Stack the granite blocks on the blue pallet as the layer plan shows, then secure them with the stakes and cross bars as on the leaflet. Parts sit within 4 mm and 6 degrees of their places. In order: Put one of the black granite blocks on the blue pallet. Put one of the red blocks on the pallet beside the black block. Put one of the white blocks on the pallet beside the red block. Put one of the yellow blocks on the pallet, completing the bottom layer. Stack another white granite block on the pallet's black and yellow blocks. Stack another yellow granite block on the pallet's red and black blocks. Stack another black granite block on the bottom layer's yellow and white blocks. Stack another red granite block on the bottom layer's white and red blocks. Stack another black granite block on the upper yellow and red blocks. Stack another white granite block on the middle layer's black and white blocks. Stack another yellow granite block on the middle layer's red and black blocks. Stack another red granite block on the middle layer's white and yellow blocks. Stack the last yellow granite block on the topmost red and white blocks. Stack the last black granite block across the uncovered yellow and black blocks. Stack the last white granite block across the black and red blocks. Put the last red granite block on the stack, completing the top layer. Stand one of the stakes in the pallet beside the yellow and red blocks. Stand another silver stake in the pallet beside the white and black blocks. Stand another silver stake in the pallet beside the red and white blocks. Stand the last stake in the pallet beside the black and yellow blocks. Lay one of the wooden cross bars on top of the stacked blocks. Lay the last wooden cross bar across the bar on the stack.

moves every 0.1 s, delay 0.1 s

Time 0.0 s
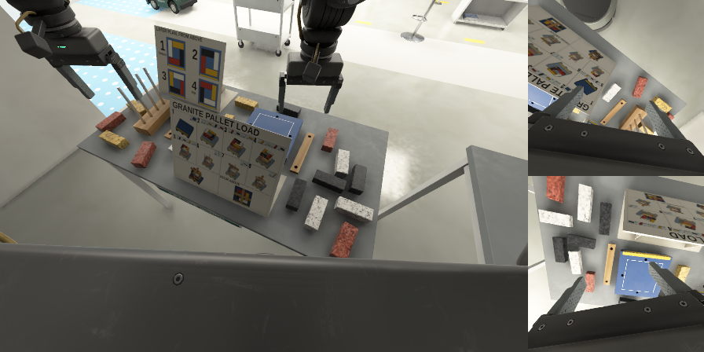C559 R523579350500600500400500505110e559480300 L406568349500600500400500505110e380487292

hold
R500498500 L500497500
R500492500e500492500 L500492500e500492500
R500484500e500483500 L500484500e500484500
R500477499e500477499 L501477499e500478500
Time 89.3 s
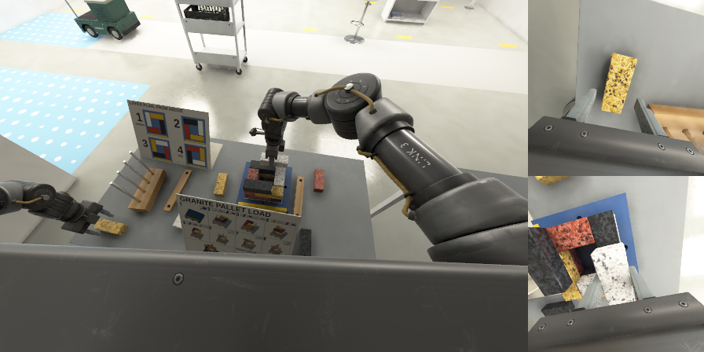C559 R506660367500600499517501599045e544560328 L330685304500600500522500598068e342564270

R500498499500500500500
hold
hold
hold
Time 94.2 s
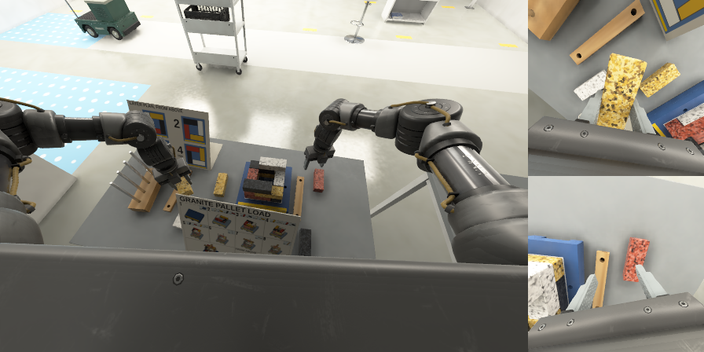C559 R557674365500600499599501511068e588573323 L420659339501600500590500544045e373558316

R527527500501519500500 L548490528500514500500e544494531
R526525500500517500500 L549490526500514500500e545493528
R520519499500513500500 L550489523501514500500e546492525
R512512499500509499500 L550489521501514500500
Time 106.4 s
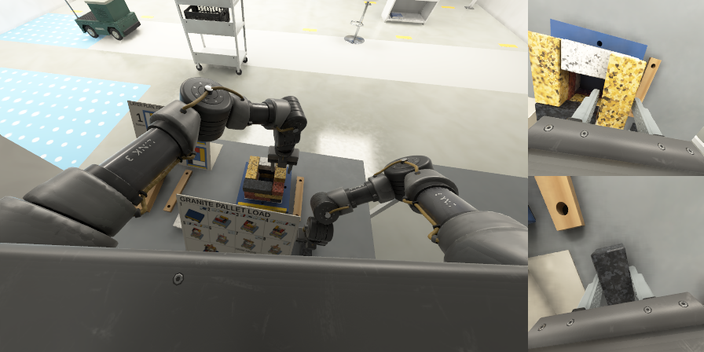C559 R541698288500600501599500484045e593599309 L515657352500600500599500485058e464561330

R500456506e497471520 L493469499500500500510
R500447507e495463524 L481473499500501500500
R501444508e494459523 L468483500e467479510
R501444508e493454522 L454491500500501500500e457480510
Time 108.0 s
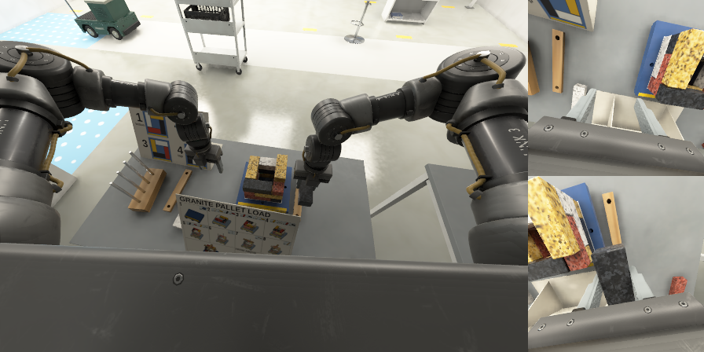C559 R530643329500600499599500484045e582547327 L440645344500600501597500478068e386547325

R451496525 L451500472500501500500
R448497521 L453501468500502500500e457498468
R447499519 L455502465
R448504516 L462507467500501500500
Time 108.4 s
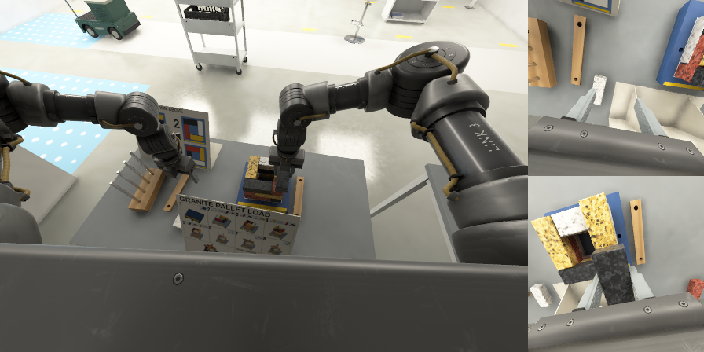C559 R509642340500600500599500484045e561548330 L420645332500600501597500476068e367546312

R449511515 L469515469499501501500
R455516515 L479529477499501501500
R461519515 L487543484
R472515511 L494552492e502530500
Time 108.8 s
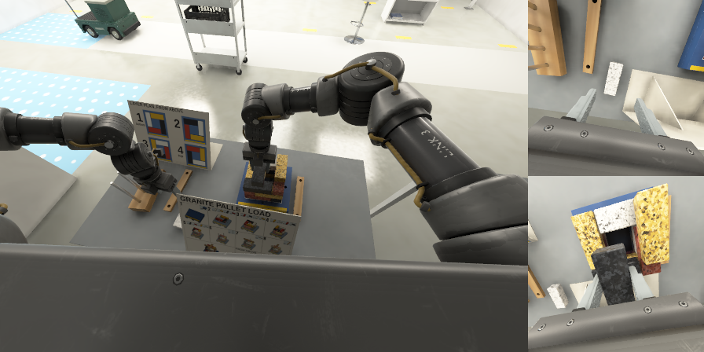C559 R489648347500600500599500484045e539554328 L408655321500600500597500474068e360554304

R483509507 L498554497e508531505
R493503503 L501552499e511532506
R499500501 L502547499e510530504
L502534500
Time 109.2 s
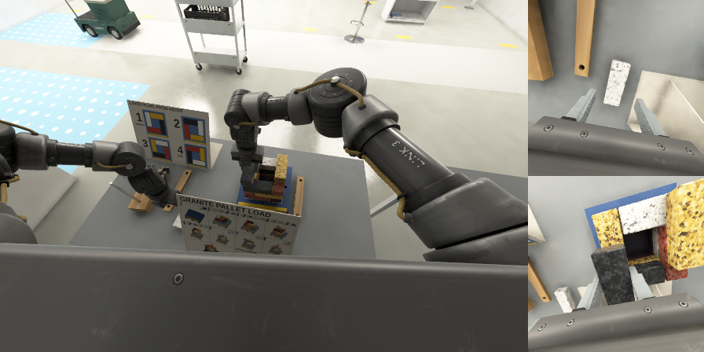C559 R482651350500600500599500484045e533557325 L407677319499600499597500474068e364568306

L501522500
L500510500e500511496
Le498505496
hold
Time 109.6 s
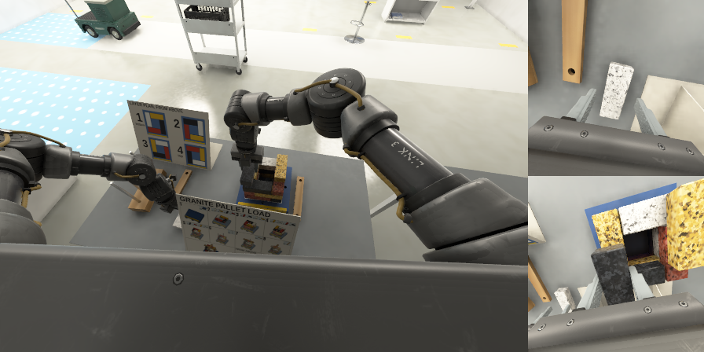C559 R482652350500600500599500484045e532557325 L406686319499600500597500474068e365572305

hold
hold
hold
R500505499500499500500 L500509501
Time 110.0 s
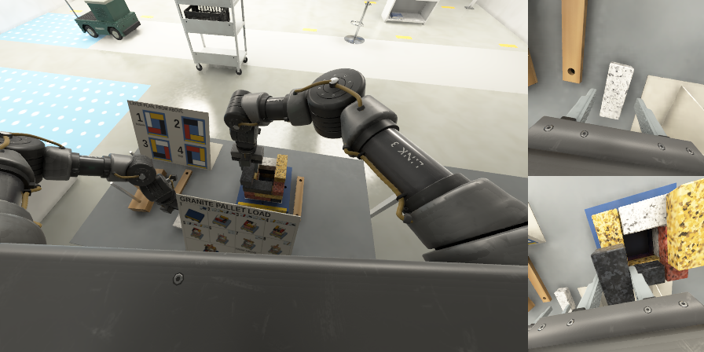C559 R482652350500600500599500484045e532557325 L406686319500600500597500474068e365572305

R501512500 L500518502500501499500
R502514501500499499500 L501525501
R503510502 L501525501
R503507501 L500521500
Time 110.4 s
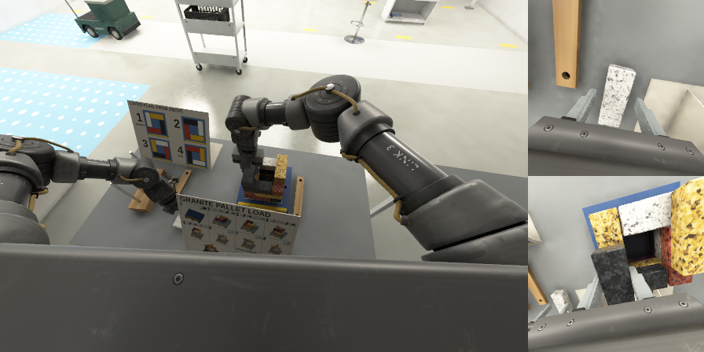C559 R483657350501600500599499485045e531561324 L407694320500600500596499473068e368579306

R502503501 L500513500
hold
R501498499 L500501499
hold
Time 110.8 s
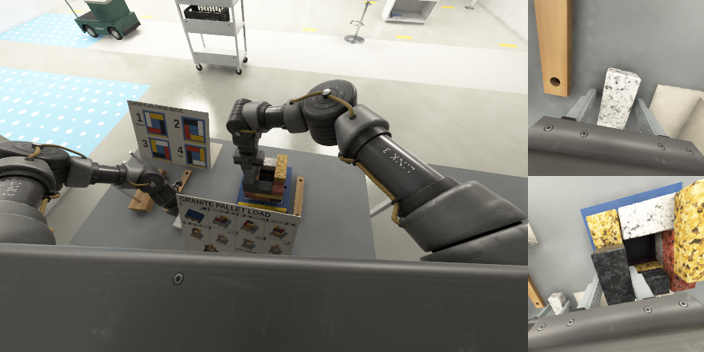C559 R483659351501600500599500485045e531561324 L407699320500600500596500473068e369581306

R501500500500500500513 L500500499500500500460
L500499500500500500460
L500499500500500500460
L500500500500500500460
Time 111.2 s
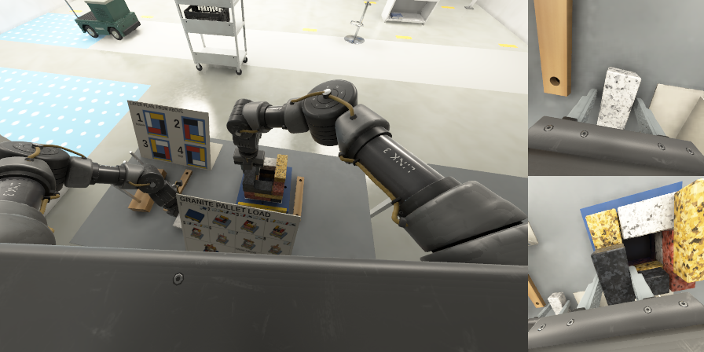C559 R483659351500600500599500485053e531562325 L407699320500600500596500473051e369581306

L500500500500500500460
L500500500500500500490
R500496500 L500496500500500500490
R500490500 L500489500500500500490
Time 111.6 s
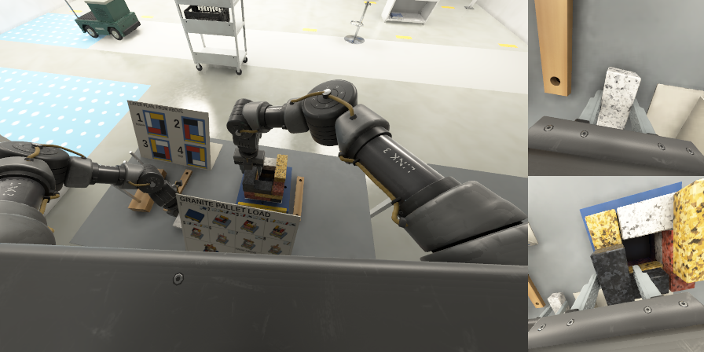C559 R484658351501600500599499485058e531561324 L407698320500600500596500473045e369581306

R501481499e505484503 L501476500
R502471497e508477504 L501460500
R509470494500500500510e516476506 L502447501
R519478488500501500500 L502442502500499500500e489463500
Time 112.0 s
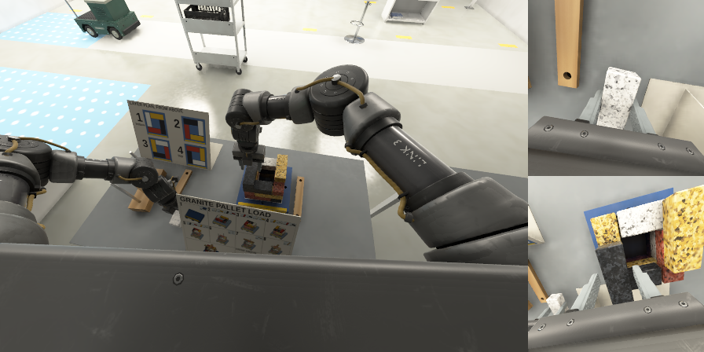C559 R485647350501600501599500485058e536552326 L407683320501600500596500474045e364571305

R531487481 L503441503500498500500
R541492476499502501500 L504440506500497500500
R546499471499502501500 L504442505499497501500
R547500470500502500500 L505441508499496501500
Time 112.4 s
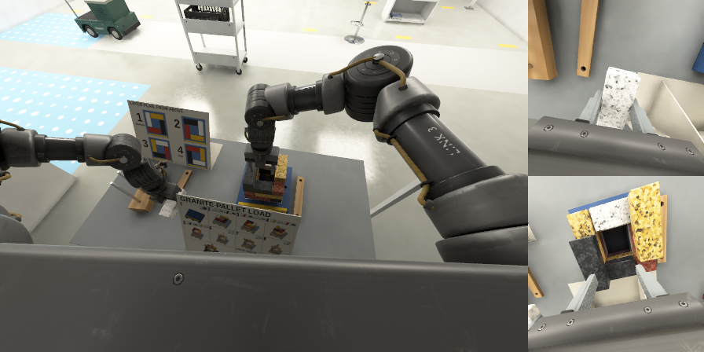C559 R500644340500600501598500482068e555549330 L408659322501600501597500477045e360556303

R544505469499502500500 L507443510500494500500e501466503
R543512468499502500500 L509444514500492500500e505465505
R542516468499502499500 L511446516500491500500e509468507
R541518468499502499500 L513449517499491500500e511468508
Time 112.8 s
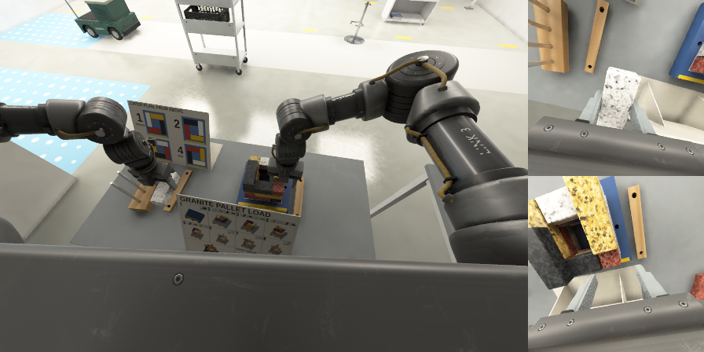C559 R518648327500600500598500480068e573552329 L411636328500600501599500487045e361542305

R541518467500502500500 L517458519500489500500e516465512
R540519466500502500500 L521475522500487500500e523473518
R540520465500502500500 L526489524500484501500
R538519466499502500500 L532498524500482500500
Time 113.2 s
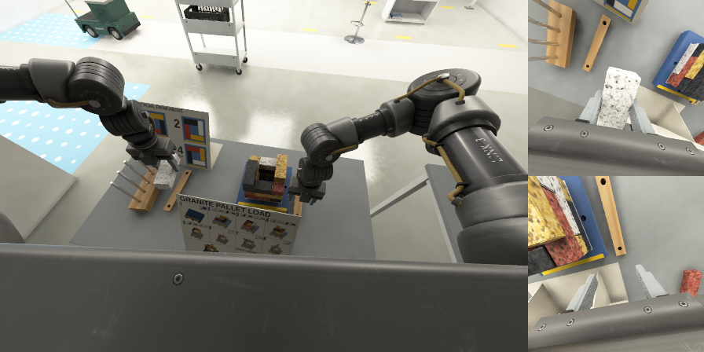C559 R535656313500600501597500477068e587559326 L419625336500600500600500506045e369532312

R537520465499502500500 L537504522500481500500
R536520465500502500500 L540508517500481500500
R536519463500502500500 L542508511500480500500
R536519462500502500500 L543508505500480500500
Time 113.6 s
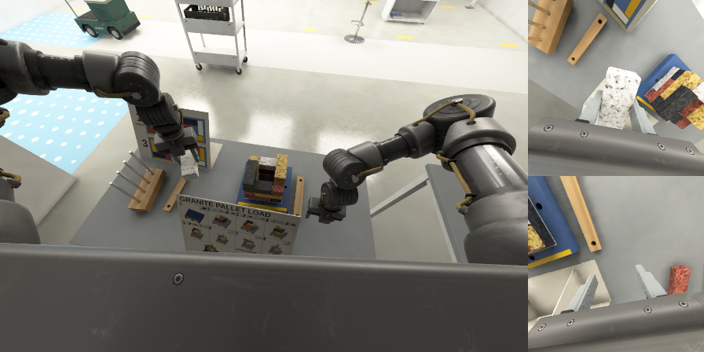C559 R550664297500600500596500474068e602569318 L436628344500600500594500535045e384535323

R535519461500502500500 L544508500501480500500e536506520
R534519460500502499500 L543509496501480500500e537508518
R533519460e539526463 L543509493500480500500e537509515
R532519460500502500500e546527450 L543509491500480499500e538511514
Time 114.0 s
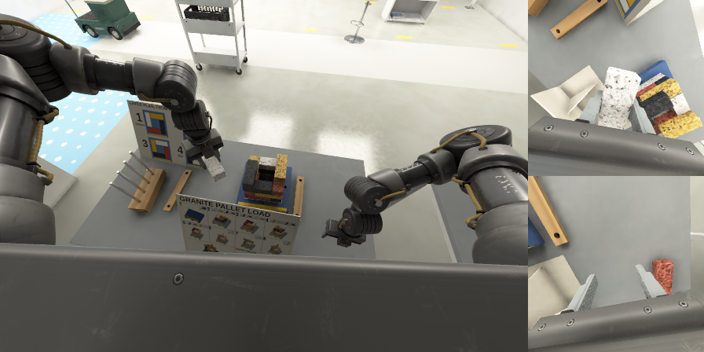C559 R564673281500600500596500471068e616580305 L454633343500600501579500561045e400539331

R532519460500502500500e548522443 L542508490500481500500e538511512
R531520459500502500500e547516438 L542508488500481500500e539512510
R529519459500502500500e545509434 L543508488500480499500e542505508
R526517462e540502433 L542509489500480499500e544500505
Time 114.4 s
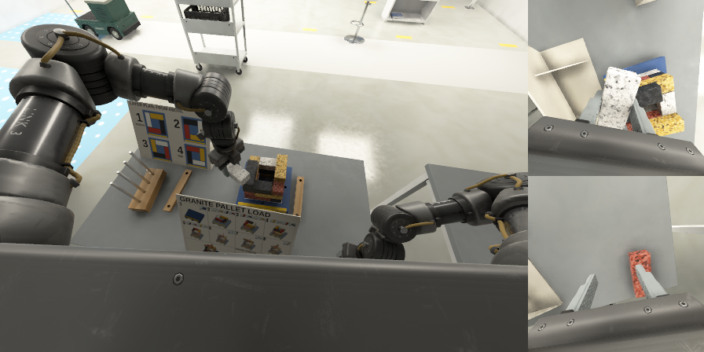C559 R577681264500600499595499468068e635587280 L472637338500600500558500581045e417543335

R521513469501501500500e530496444 L541509491500481500500e544504504
R515509479 L542509492500480500500e542510503
R507504490500501501500 L541509495500481499500e540514499
R502501497 L540511498500482499500e538513498
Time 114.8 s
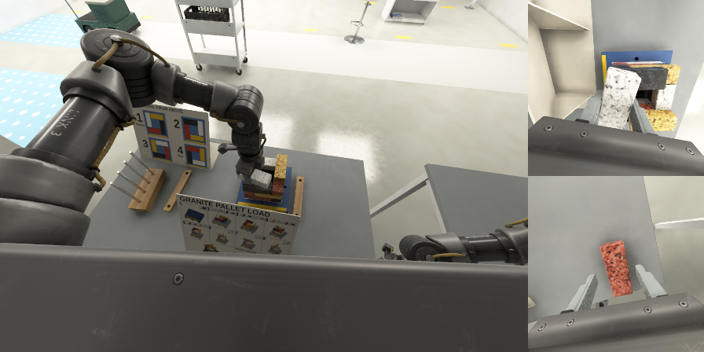C559 R584686254501600500594499467068e643586263 L490642335499600500533500594045e435547337

L534510500500484499500
R499500500 L523507500500489500500
L513502500500494499500
hold
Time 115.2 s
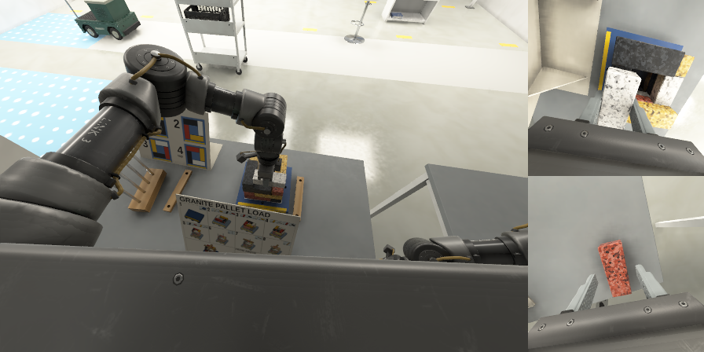C559 R584686254500600500594500467068e644586262 L500646335499600500516500599045e446551335

hold
hold
hold
hold
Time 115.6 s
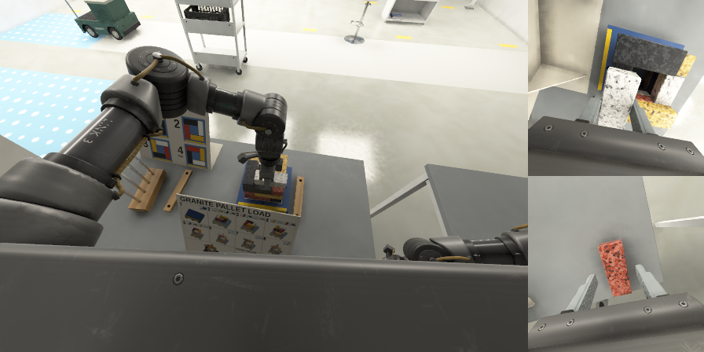C559 R584686254500600500594500467068e644586262 L501646335500600500516500599045e446551335

R500507499 L501507500
R499514499501500500500 L500517500
R499518499 L500522499
R499518500 L500521500
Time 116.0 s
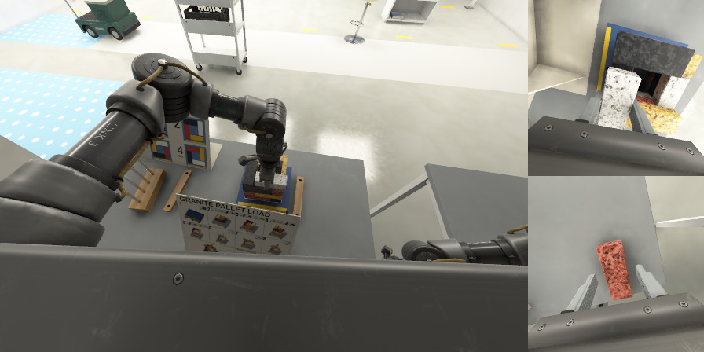C559 R584691254500600500594500467068e643588261 L501652335500600500516500599045e447556335

R499518500 L498516502501499500500
R500516500 L497510502
R500512499 L498505502500500500500
R500509500 L498502501
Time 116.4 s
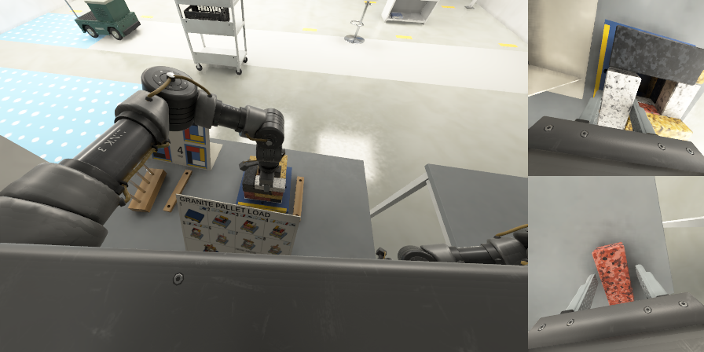C559 R584698254500600500594500467068e641592261 L500658336500600500515500599045e447560335

R500505500 L499500500
hold
hold
R500499499500500500460 L500500500500500501513
